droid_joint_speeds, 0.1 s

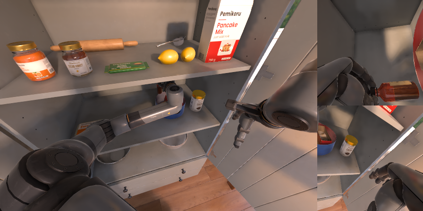R joints 78 66 -50 123 -110 93 -109, 461 -71 239, 0 0 -100, 100 0 0, 96, tips 17 -13 122, 29 106 123, 6 107 125, -18 107 121. L joints 35 41 -38 94 -31 -82 27, 679 341 198, 25 89 -39, -91 8 -40, 12, tips 17 -31 123, 25 -62 125, 6 -57 124, -13 -53 121. Torso joints 647. Camera 124 41 550, 66 37 -65, 49 -87 0

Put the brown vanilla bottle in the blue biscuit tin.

[0.00, 0.00, 0.00, 0.00, 0.00, 0.00, 0.00, 0.00, 0.000, 0.000, 0.000, 0.000, 0.000, 0.000, 0.000, 0.000, 0.000, 0.000, 0.000, 0.000, 0.04, -0.17, -0.11, 0.03, -0.12, -0.18, -0.02, 1.00, 0.000, 0.000, 0.000, 0.000, 0.000, 0.000, 0.000, 0.000, 0.000, 0.000, 0.000, 0.000, 0.000]
